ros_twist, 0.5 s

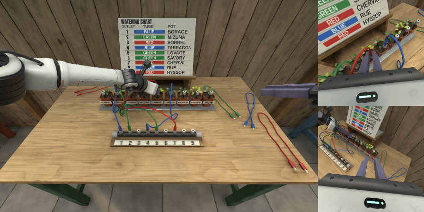R 513 -379 286, 70 45 -56, 54 -84 0, 24. L 704 15 135, 63 -36 -69, -50 -86 0, 12. Base. Head 0 45. Camera 149 0 577, 70 0 -71, 0 -100 0

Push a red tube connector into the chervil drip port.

right_twist: {linear: {x: 0.000, y: 0.000, z: 0.000}, angular: {x: 0.00, y: 0.00, z: 0.00}}
right_gripper: {position: 0.024}
left_twist: {linear: {x: 0.000, y: 0.000, z: 0.014}, angular: {x: 0.00, y: 0.00, z: 0.00}}
left_gripper: {position: 0.000}
cmd_vel: {linear: {x: 0.000, y: 0.000}, angular: {z: 0.000}}
head: {pan: 0.00, tilt: 0.00}
